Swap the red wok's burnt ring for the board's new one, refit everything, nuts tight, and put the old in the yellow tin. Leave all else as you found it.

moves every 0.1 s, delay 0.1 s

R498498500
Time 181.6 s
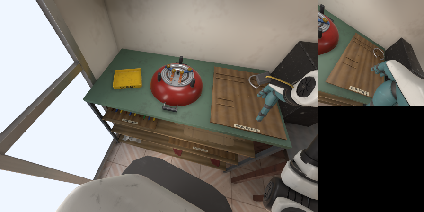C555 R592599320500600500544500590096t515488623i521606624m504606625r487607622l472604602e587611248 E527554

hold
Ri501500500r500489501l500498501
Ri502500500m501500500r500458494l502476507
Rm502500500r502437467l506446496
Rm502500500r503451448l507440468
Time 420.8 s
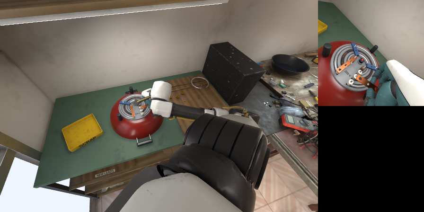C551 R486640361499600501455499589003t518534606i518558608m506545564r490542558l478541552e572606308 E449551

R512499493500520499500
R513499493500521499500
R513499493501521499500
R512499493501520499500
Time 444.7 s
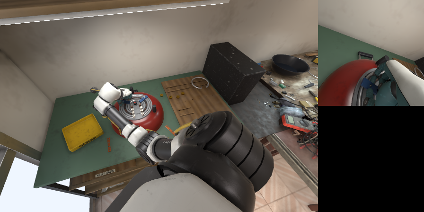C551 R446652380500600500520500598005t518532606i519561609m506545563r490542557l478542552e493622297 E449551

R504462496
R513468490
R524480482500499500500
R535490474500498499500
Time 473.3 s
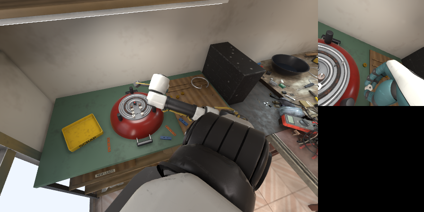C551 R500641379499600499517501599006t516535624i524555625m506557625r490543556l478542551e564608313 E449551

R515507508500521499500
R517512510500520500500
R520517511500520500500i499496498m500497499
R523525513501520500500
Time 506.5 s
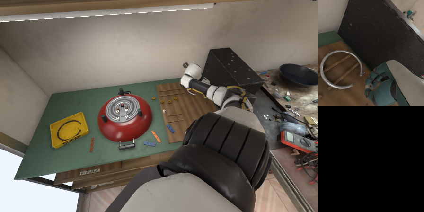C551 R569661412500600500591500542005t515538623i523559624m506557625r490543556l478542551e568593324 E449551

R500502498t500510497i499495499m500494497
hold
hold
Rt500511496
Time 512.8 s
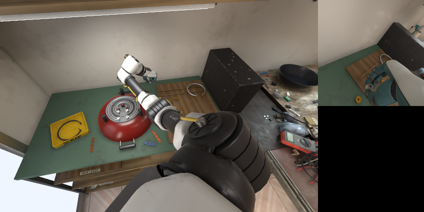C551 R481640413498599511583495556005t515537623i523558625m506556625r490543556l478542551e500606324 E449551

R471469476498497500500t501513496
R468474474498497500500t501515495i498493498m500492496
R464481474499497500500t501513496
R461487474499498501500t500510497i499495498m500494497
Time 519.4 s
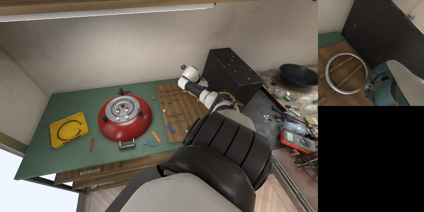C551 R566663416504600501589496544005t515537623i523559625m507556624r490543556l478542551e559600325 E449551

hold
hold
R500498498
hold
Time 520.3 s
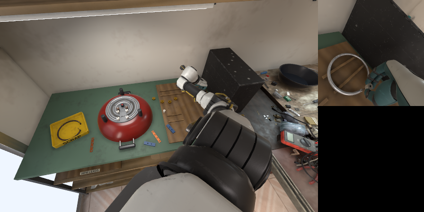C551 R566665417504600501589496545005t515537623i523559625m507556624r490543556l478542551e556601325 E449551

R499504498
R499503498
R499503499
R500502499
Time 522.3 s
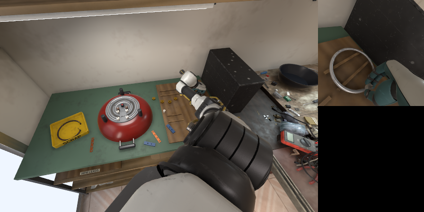C551 R566673417504600501589496545007t515536624i524559625m507557625r490543556l478542551e550605325 E449551

R499497499500499502500
R499497500500499504500
Ri500498500
Rt500499500i500498500m500502500r500499501l500499501
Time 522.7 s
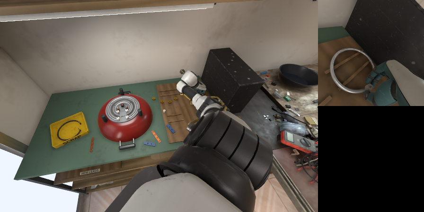C551 R566673417501600500589499545013t515533624i524563625m507560625r490543556l478542551e551604326 E449551

hold
Rm500502500r500499502l500500501
Rt500499500i500501500r500499504l501499504
Rt500502500i499500500m499499500r500498509l501498507
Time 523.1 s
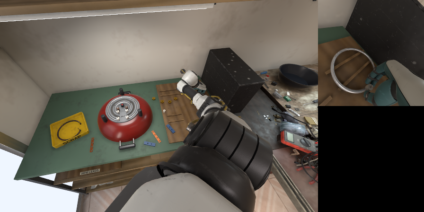C551 R566672417501600501589499545014t515532624i524561625m507562625r490542559l478541553e551604325 E449551

R500497498500499500500t501508498i499497499m499496499r500499506l501499505
Rt500504500i500496500m500495500r500500504l501500504
R500498498500500500500t500500501
R499498498t500503499i500500499m500499499
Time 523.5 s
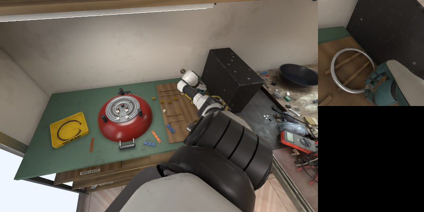C551 R566672417501600500589499546009t515534625i524558625m507559625r490541566l479539560e552604325 E449551

Rt501513495i499498498m499497497r500500498l500500498
Rt502520492i499495497m499494496r500500497
Rt502516494i499493498m500493497r500500497l501500497
Rt501514495i499492498m500492497r500500497l501501497
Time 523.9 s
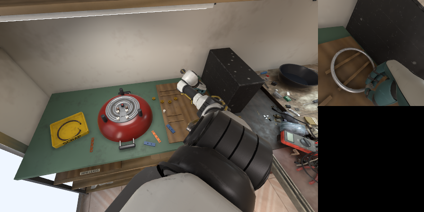C551 R566672417501600500589499546005t516539623i524559624m506559624r490541563l479539557e552604325 E449551

Rr500500497
Rr500500497l500500498
R500498498501500500500r500500497l500500498
R500497498506500499500
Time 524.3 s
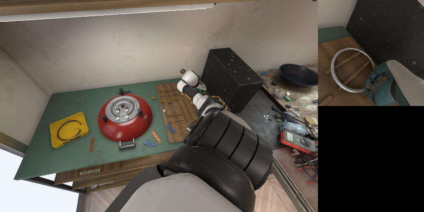C551 R566673417501600501589499546005t516539623i524559625m506559624r490541559l479540554e552604325 E449551

R500497497512500498500r500501497l500501498
R499497495515500498500
R499497495515500499500
R499496496514500499500r500501499l500501499
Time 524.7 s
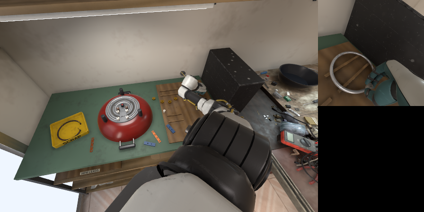C551 R566672417503598519589489545005t516539623i524559625m506558624r490541557l478541552e561605319 E449551

R499495497511500499500
R499492498506500500500
R499487500500500502500
R500483501495500502500
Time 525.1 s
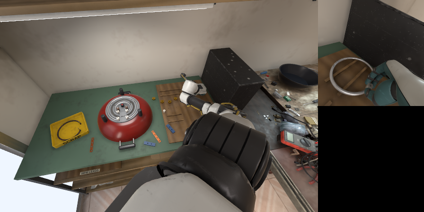C551 R566670417502596528589485543005t516539623i524559625m506559624r490542556l478542551e566603317 E449551

R500479502494500502500
R500477501495500502500
R499474500496500501500
R499473499
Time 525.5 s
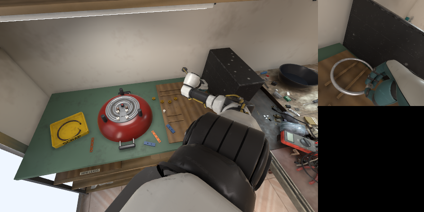C551 R566661417500598521589490544005t516539623i524559625m506559624r490542556l478542551e570595321 E449551

R498474499
R495480499t499513495i498491497r499501499
R489487499500499500500
R479493499499499500500
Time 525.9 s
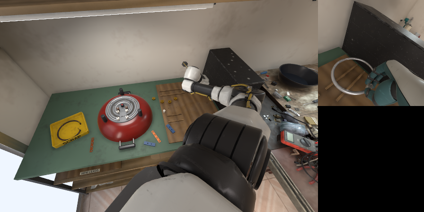C551 R564654417500598520589491544005t516539623i524559625m506559624r490543556l478542551e574587324 E449551

R468495500499498500500
R459496501499498500500
R453496502499498499500
R451496502499498499500
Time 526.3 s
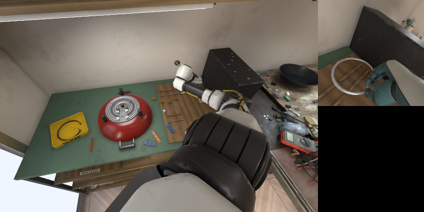C551 R549653418500598518588491547005t516539623i523559625m506559624r490543556l478542551e562599323 E449551

R451496501499498500500
R452496501499498500500
R451496501499498500500
R452496501499498500500
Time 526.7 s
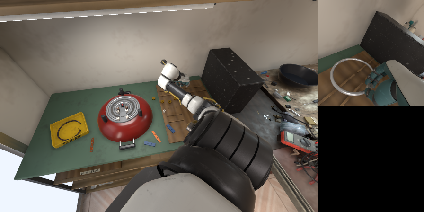C551 R530652418500599516587492549005t516539623i523559625m506559624r490543556l478542551e543609324 E449551

R452496502499498500500
R452496502499498500500
R452496501499498500500
R452495500499498500500
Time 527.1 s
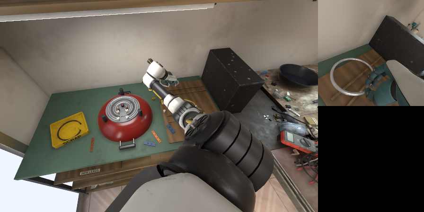C551 R510651419499599514585493552005t516539623i523559625m506559624r490543556l478542551e523611325 E449551

R452494500499498500500
R454489497499498500500
R457483492499498500500
R463475485499498500500
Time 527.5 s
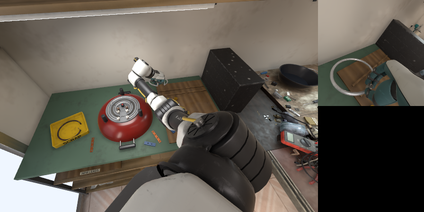C551 R492648418499599512584494555005t516539623i523559625m506559624r490543556l478542551e507608325 E449551

R468469481499497501500
R471465478
R473466477499498500500
R470470475499498500500
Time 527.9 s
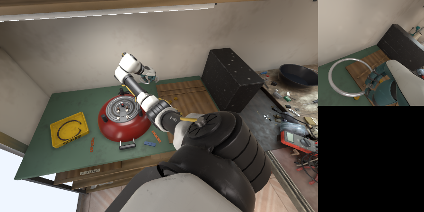C551 R479635410498599510582495557005t515539623i523559625m506559624r490543556l478542551e500608323 E449551

R466475475498498500500
R462482475498498500500
R460489475499498500500
R460494475499498500500
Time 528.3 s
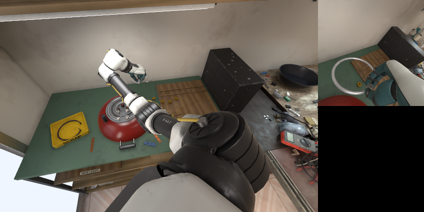C551 R464628400498600508580497560005t515539623i523559625m506559624r490543556l478542551e489606318 E449551

R459495476499498500500
R461496477499498501500
R465497479499498501500i498490496
R473497484499498501500
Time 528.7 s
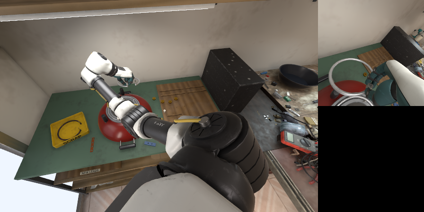C551 R449628391497600506578498562005t515539623i523559625m506559624r490543556l478542551e479603312 E449551

R482497489499499500500
R491498494
hold
hold
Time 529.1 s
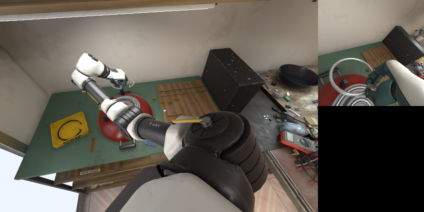C551 R444627389498600505578499563005t515539623i523559625m506559624r490543556l478542551e475601311 E449551

R501497498
hold
hold
hold
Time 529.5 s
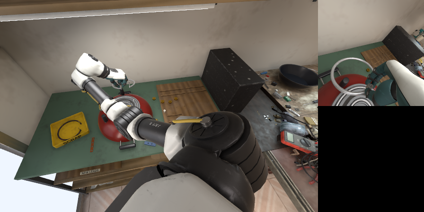C551 R444627389497600505578499563005t515539623i523559625m506559624r490543556l478542551e475602311 E449551

hold
hold
B500501499
B500503498
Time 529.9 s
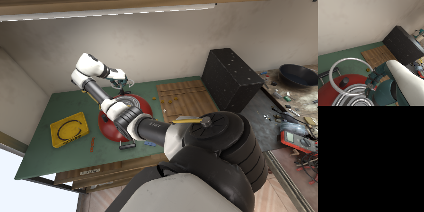C551 R444627389497600505578499563005t515539623i523559625m506559624r490543556l478542551e475602310 E449551

B500505498
B500506497
B499507496
B499508496
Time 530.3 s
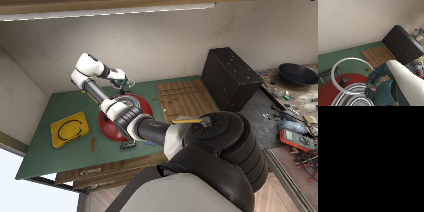C551 R444627388497600505578499563005t515539623i523559625m506559624r490543556l478542551e475602310 E449551

B500509496
B500509495
B500510494
B499510494
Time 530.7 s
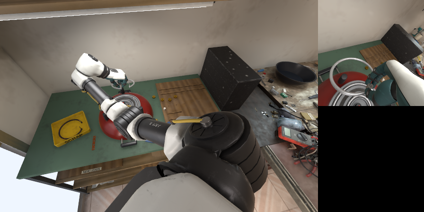C551 R444627389497600505578499563005t515539623i523559625m506559624r490543556l478542551e475602311 E449551

B499510494
B500510495
Rt499512495m500493497 B500509495
B500508496
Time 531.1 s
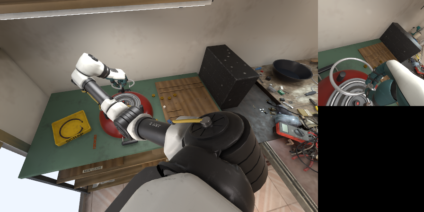C551 R444627389497600505578499563005t515538623i523558625m506559624r490543556l478542551e475602311 E449551

B499507496
B500506497
B500505498
B500503499
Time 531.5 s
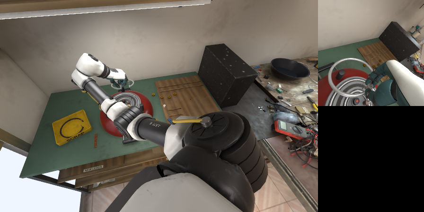C551 R444627389497600505578499563005t514538623i523558625m506559624r490543556l478542551e475602311 E449551

hold
B500501499
Rt501513495 B500502498
B500503498
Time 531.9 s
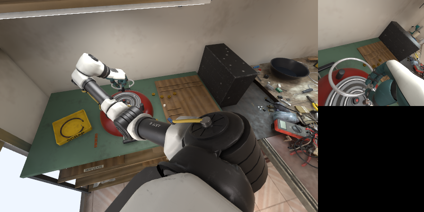C551 R444627389497600505578499563005t514538623i523558625m506559624r490543556l478542551e475602310 E449551

B500505498
B499507497
B499508496
B500509495
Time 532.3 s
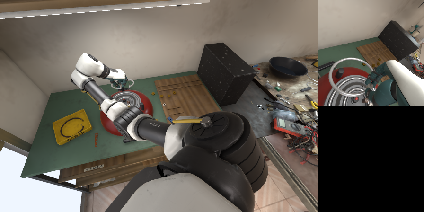C551 R444627388497600505578499563005t514538623i523558625m506559624r490543556l478542551e475602310 E449551

B500509494
B499510494
B499510495
B500510495
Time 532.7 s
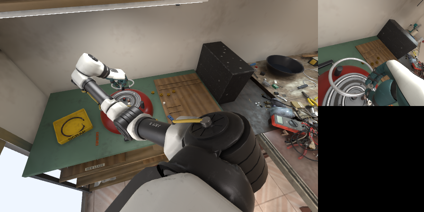C551 R444627389497600505578499563005t514538623i523558625m506559624r490543556l478542551e475602310 E449551

Rt502513496 B500510495
B500510495
B500509495
B499507496
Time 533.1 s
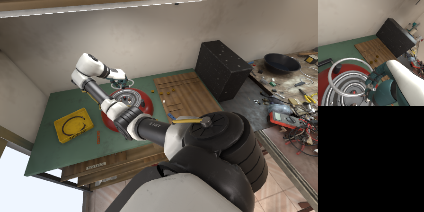C551 R444627389497600505578499563005t515538623i523558625m506558624r490543556l478542551e476602311 E449551

B499506496
B500505497
B500504498
hold
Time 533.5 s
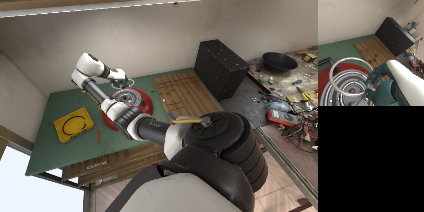C551 R444627389497600505578499563005t515538623i523558625m506558624r490543556l478542551e475602311 E449551

hold
B500501499
B500503498
B500505498
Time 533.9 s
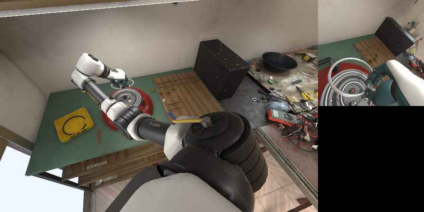C551 R444627389497600505578499563005t515538623i523558625m506558624r490543556l478542551e475602310 E449551

B500506497
B500507496
B500508495
B499509495
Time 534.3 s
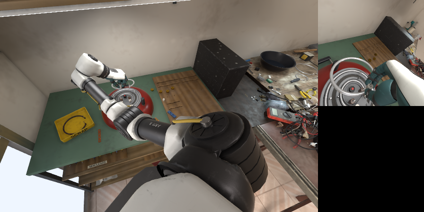C551 R444627388497600505578499563005t515538623i523558625m506558624r490543556l478542551e475602310 E449551

B499510495
B499510495
B500510494
B500510494
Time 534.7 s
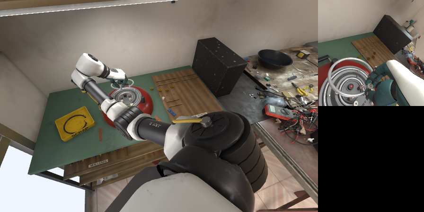C551 R444627389497600505578499563005t515538623i523558625m506558624r490543556l478542551e475602311 E449551

B500510495
B499509496
B499508496
B500507496
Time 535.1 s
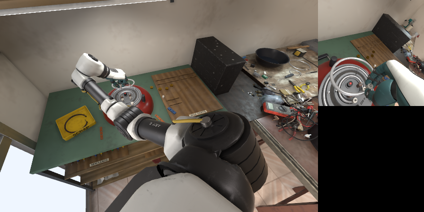C551 R444627389497600505578499563005t515538623i523558625m506558624r490543556l478542551e476602311 E449551

B500506496
B500505497
B500504498
hold
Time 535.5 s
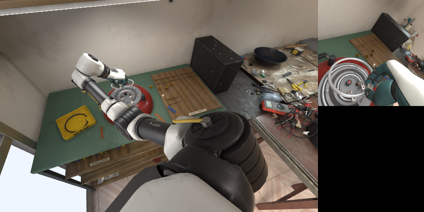C551 R444627389497600505578499563005t515538623i523558625m506558624r490543556l478542551e476602311 E449551

hold
B500501499
B500503498
B499505497
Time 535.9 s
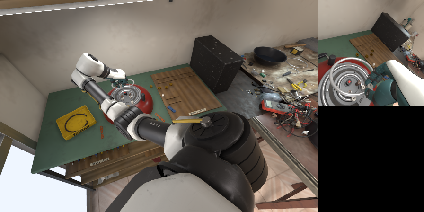C551 R444627389497600505578499563005t515538623i523558625m506558624r490543556l478542551e475602310 E449551

B499507497
B500508496
B500509495
B500510495
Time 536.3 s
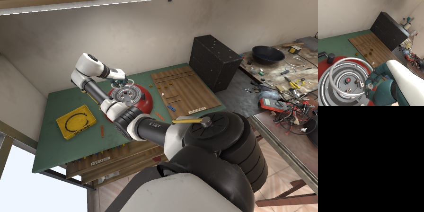C551 R444627388497600505578499563005t515538623i523558625m506558624r490543556l478542551e475602311 E449551

B499510495
B499510494
B500510494
B500510495
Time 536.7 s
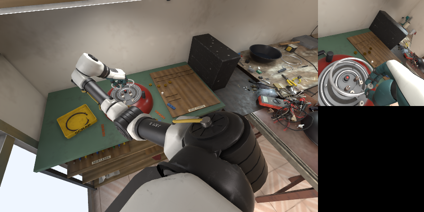C551 R444627389497600505578499563005t515538623i523558625m506558624r490543556l478542551e475602311 E449551

B499509496
B499508496
B500507496
B500505497
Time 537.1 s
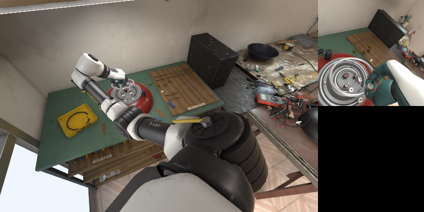C551 R444627389497600505578499563005t515538623i523558625m506558624r490543556l478542551e476602311 E449551

B500503498
B500502499
hold
hold
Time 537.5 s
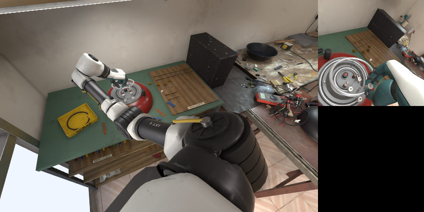C551 R444627389497600505578499563005t515538623i523558625m506558624r490543556l478542551e476602311 E449551

R500502501501501500500
R500508503502503500500
R500514504503503500500
R500516503502503501500
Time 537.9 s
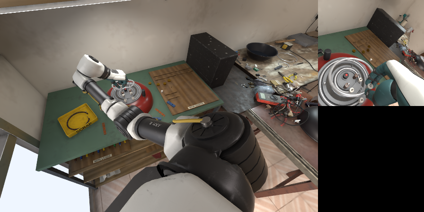C551 R444631390498600507580498560005t515538623i523558625m506558624r490543556l478542551e475601311 E449551

R501515501
R501511500501501500500
R501506499
R500501498
